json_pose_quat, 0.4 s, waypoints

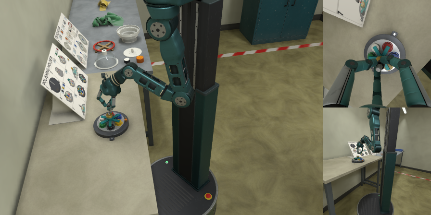R 264 -233 128, 23 -21 -95, -73 61 -31, 14, tips 0 -8 148, 15 9 151, -17 10 151. Base. Camera 761 757 1018, -50 -57 -65, -73 68 -4
{"arm": {"position": [0.264, -0.233, 0.128], "rotation": [0.062, -0.415, 0.896, -0.145], "gripper": 0.014, "thumb": [0.000, -0.008, 0.148], "index": [0.015, 0.009, 0.151], "middle": [-0.017, 0.010, 0.151]}, "base": [0.000, 0.000, 0.000]}

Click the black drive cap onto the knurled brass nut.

{"arm": {"position": [0.276, -0.225, 0.122], "rotation": [0.068, -0.426, 0.891, -0.140], "gripper": 0.000, "thumb": [0.000, -0.005, 0.146], "index": [-0.003, 0.000, 0.141], "middle": [0.002, 0.001, 0.141]}}
